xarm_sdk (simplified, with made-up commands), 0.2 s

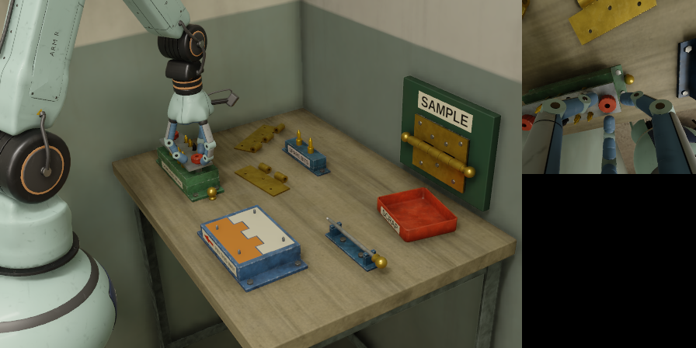R 336 162 89, 0 0 -100, -73 -69 0, 37, tips 0 -27 146, 23 14 146, -23 14 146. Base. Camera -117 -1009 728, 40 78 -49, 87 -49 -6
arm.set_servo_cartesian([335.6, 162.2, 89.2, 179.9, 0.3, -46.6])
arm.set_gripper_position(223)
arm.move_thumb(0.0, -26.9, 146.1)
arm.move_index(23.0, 13.7, 146.2)
arm.move_middle(-22.6, 13.5, 146.1)
base.move(0.0, 0.0, 0.0)

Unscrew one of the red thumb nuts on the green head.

arm.set_servo_cartesian([336.1, 162.7, 88.2, 179.9, 0.3, -46.6])
arm.set_gripper_position(215)
arm.move_thumb(0.0, -25.0, 146.2)
arm.move_index(21.5, 12.7, 146.1)
arm.move_middle(-21.2, 12.7, 146.2)
base.move(-0.1, -0.2, 0.0)
